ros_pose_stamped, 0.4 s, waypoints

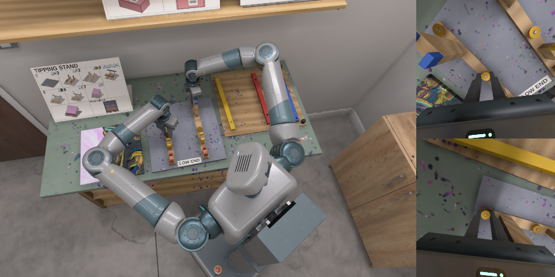R 646 -203 50, 0 0 -100, -95 32 0, 26. L 573 26 52, 0 0 -100, -89 -46 0, 25. Base. Camera -43 283 1228, 35 -30 -89, -63 -77 1
right_pose: {position: {x: 0.6455, y: -0.2032, z: 0.0500}, orientation: {x: -0.581, y: 0.814, z: 0.002, w: 0.001}}
right_gripper: {position: 0.0264}
left_pose: {position: {x: 0.5730, y: 0.0258, z: 0.0518}, orientation: {x: 0.854, y: -0.521, z: 0.000, w: 0.000}}
left_gripper: {position: 0.0250}
base: {forward: 0.0000, left: 0.0000, turn_left: 0.000}

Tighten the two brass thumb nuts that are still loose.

right_pose: {position: {x: 0.6456, y: -0.2027, z: 0.0509}, orientation: {x: -0.581, y: 0.814, z: 0.002, w: 0.001}}
right_gripper: {position: 0.0414}
left_pose: {position: {x: 0.5731, y: 0.0262, z: 0.0509}, orientation: {x: 0.853, y: -0.522, z: -0.001, w: 0.000}}
left_gripper: {position: 0.0400}
